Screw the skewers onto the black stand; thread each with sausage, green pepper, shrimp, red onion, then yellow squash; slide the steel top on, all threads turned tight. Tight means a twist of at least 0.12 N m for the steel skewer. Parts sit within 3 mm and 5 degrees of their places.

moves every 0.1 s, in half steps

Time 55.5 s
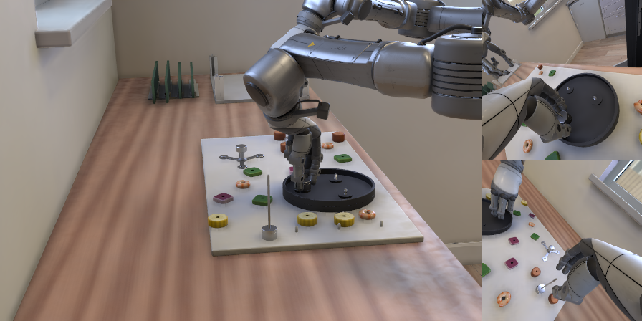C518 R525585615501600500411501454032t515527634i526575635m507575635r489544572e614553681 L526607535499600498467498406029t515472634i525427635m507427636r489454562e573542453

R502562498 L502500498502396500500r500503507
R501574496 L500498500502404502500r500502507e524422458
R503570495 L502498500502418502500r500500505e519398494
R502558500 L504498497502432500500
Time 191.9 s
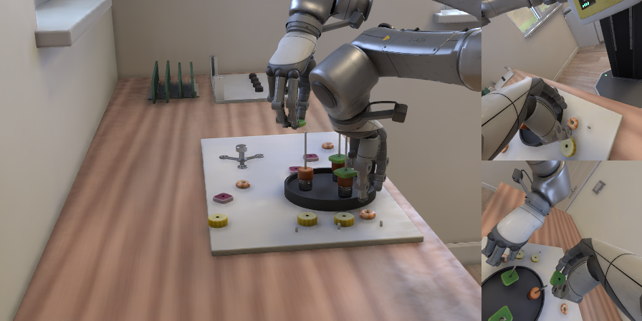C518 R523576535499600500448500414028t515528634i525572635m507572635r489545565e574517635 L550601509500600500457500410036t514475634i526423635m507423635r489457571e590533421

R535500513500508498500
R520504506
R509500502
hold
hold
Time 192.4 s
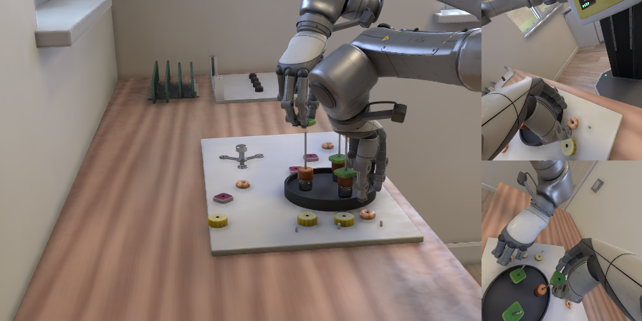C518 R527577536500600500446500416028t515528634i525572635m507572635r489545565e576516639 L550601509500600500457500410036t514475634i526423635m507423635r489457571e590534421

R502508500t500508499i500497500
R504516499t501512497i500495499m499495499r500501499
R504520499t501513497i500494499r500501497
R502516500t501513497i499493499m499494499
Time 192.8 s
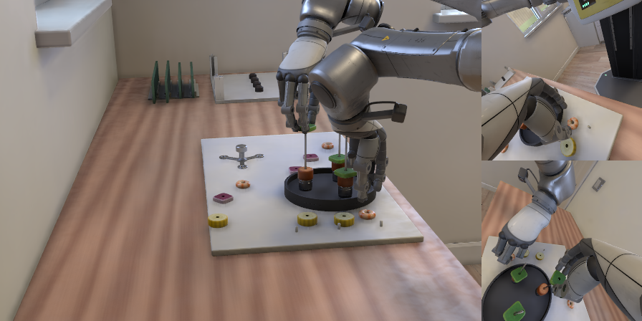C518 R527579536500600500446500416026t515529634i526572636m507572635r489545564e576518638 L550601509500600500457500410036t514475634i526423635m507423635r489457571e590533421

R502514500t500512497m500494498r500501497
R502512500t500512497i499493498
R502512502t500512497r500501498
Rt500512497
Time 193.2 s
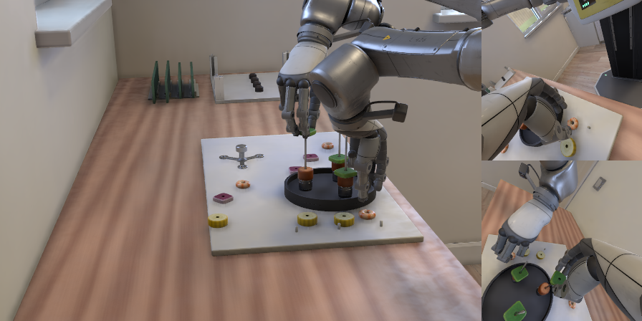C518 R527581536500600500446500416026t515529634i526570635m507571635r489546561e575519639 L550601509500600500457500410036t514475634i526423635m507423635r489457571e590533421

Rt500513497i499495499m500496499
Rt500513497
Rt500510497i499496499m500497499 L502500500
R502502500t500503500i500498500m500499500 L502508500
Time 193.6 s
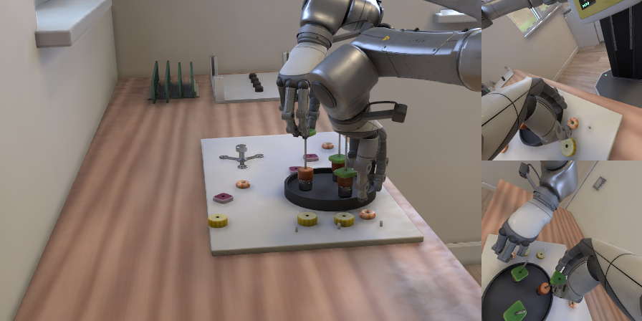C518 R527582536500600500446500416026t515529634i526571635m507571635r489547560e575519639 L550601509500600500457500410036t514475634i526423635m507423635r489457571e590534421

R502500500t500499500i501500500m499500500 L502520500
R502498500m500501500 L502532500
Ri500501500 L502540502
R502492502t500500499m500501500 L502534502e491518508
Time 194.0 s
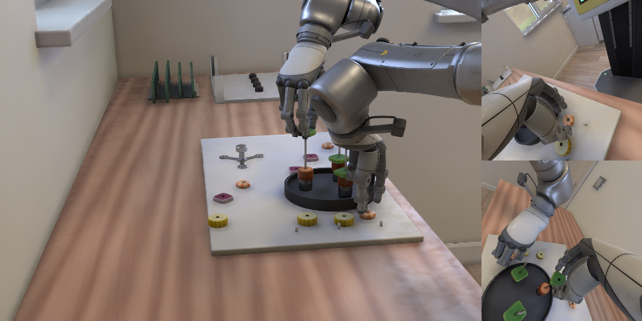C518 R527581536500600500446500416029t515526634i527571636m507572635r489547560e575519638 L550607509500600500457500410036t514475634i526423635m507423635r489457571e589537421

R503486504501500496500t500498500i499503500m500503500 L502524500e495512505
R503482504t499496500i500504500m500504500 L502510500e495508505
R502482502499500496500t499497500m500503500 Le498504502
R502488502t500499500i500503500m500502500r500498505
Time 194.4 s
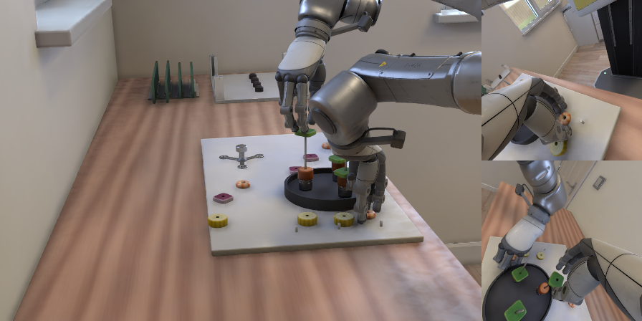C518 R527579537503600500446502416036t514523634i526575636m507576635r489547560e576517638 L550610509500600500457500410036t514475634i526423635m507423635r489457571e588538421

hold
Rm500501500r500499506
Rt500503500i500497500m500499500r500499508 L502500500m499500500
Rt501506500i500493500m500495500
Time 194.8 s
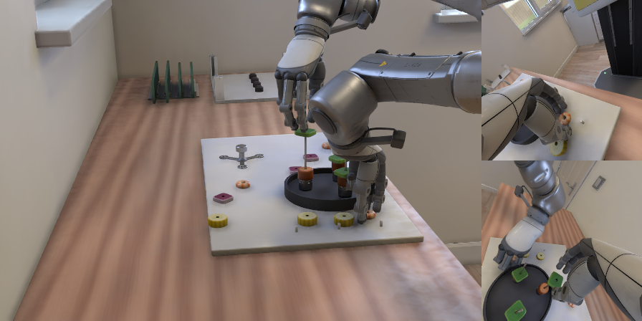C518 R527578537503600500446502416036t514524634i526576636m507577635r489545567e576517638 L550610509500600500457500410036t514475634i526423635m507423635r489457571e589538421

Rt501509500i500490500m500491500r500499504
R502498500t502510500i500489499m500489500
Rt502510500i500493499m500490500
Rt501503500i500494500m500495500 Lt500500501
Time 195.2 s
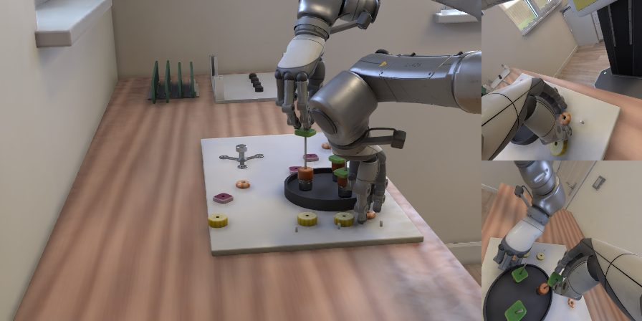C518 R527578537503600500446502416013t516535634i526564635m507565635r489544571e576517638 L550610509500600500457500410035t514475634i526423635m506423635r489457571e589538421

Rt501503500m500496500
Ri499500500m500499500
Rt500504499i499499499m500498499r500500498 Lt500501500
Rt500502500i499500500m500499500r500499500 Lm500499500
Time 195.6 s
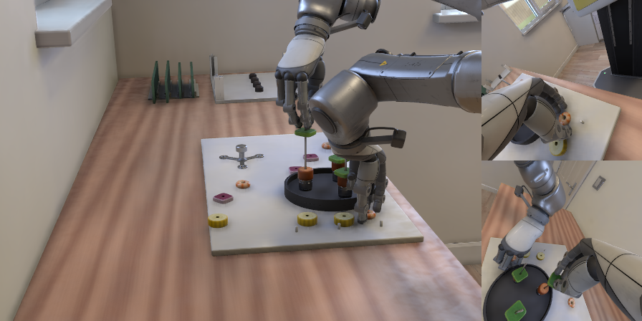C518 R527578537503600500446502416007t517539634i525562635m507562635r489544570e576517638 L550610508500600500457500410035t514475634i526423635m506424635r489457571e589538421

R502502500t500502500i500498500m500499500r500499500
R502512500t500502500i500498500m500499500r500500499
R502526502t500499500i501500500m500501500r500501501 Lm501499501
R502538502t500499500m500501500
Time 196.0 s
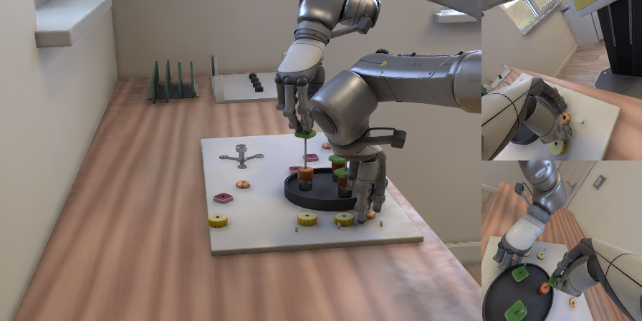C518 R527581537503600500446501416003t517540634i525560635m507560634r489544571e575518638 L550610508500600500457500410035t514475634i526423635m507423635r489457571e589538421

R502552502m500502501r500500501 Lt500502500
R502558502e489526494
R502556502t500498501i500502501m500502502
R502552502
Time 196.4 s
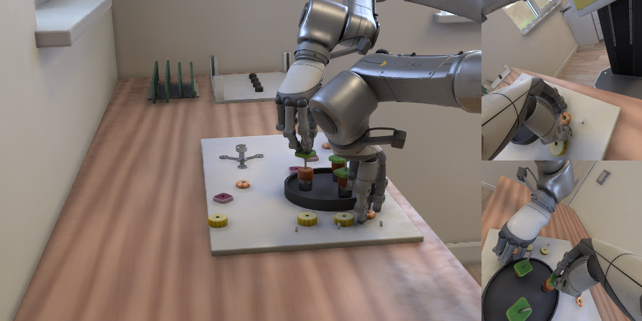C518 R527591537503600500446502416003t517541634i526560635m506560635r489543571e574523638 L550610509500600500457500410037t514476634i526423635m507423636r489457571e588538421

R502544502i500503501m501503502 Lm499500500
R502528502
R502516502t499497501 Lt500499500
Lm500499500
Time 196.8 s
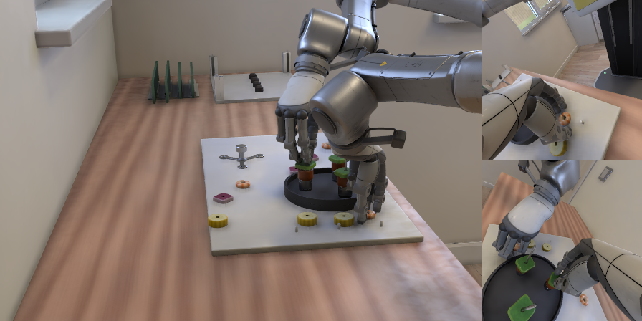C518 R527595537503600500446502416005t517540634i525562635m507561635r489543571e573526638 L550610509500600500457500410036t514476634i526423635m507423635r489457571e589538421

Rm500503502
hold
R502510502t499497501
R502516502m500503501
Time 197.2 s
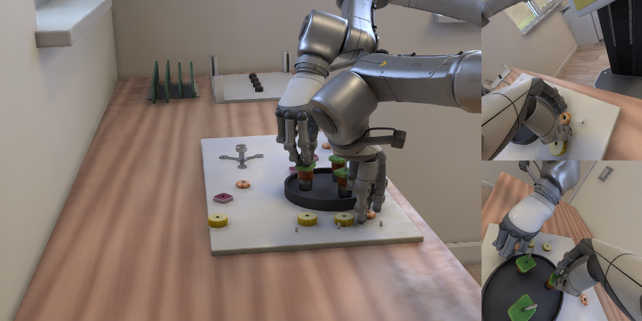C518 R527595537503600500446502416007t516538635i525562635m507562636r489543571e573526638 L550610508500600500457500410036t514476634i526423635m507423635r489457571e588538421

R502516500
Rt500499500
R502512502 Lt500499500
Rt500501500i501503501
Rt500501500
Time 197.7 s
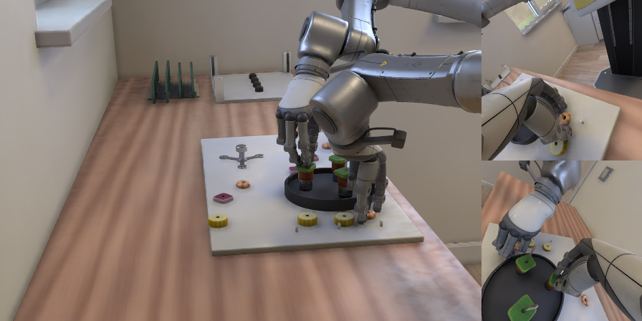C518 R527596536503600500446501416007t516537635i525561635m507561635r489543571e573527638 L550610508500600500457500410036t514476634i526423635m507423635r489457571e588538421

Rt500502499m500504502
R502510502502500498500i501503501
Lm500501500
Rt500502499i501503501
Rt501503499m500504502
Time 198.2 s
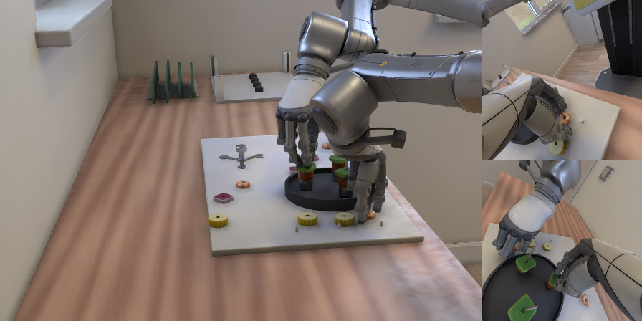C518 R527596536503600500446502416007t516537634i526561635m507561635r489543571e573527638 L550610509500600500457500410036t514475634i526423635m507424635r489457571e588538421

Lt500499500
R502508502t500500499i501508501m500508502 Lt501496500i500502500m500503500
R500502502t500499499i501509501m500509502 Lt501495500i500504500m500505500
R500496502i501509501m500509502 Lt501495500m500505500
R502492502500502500500t499495501i500510501m500511502 Lt501495500i500504500m500505500
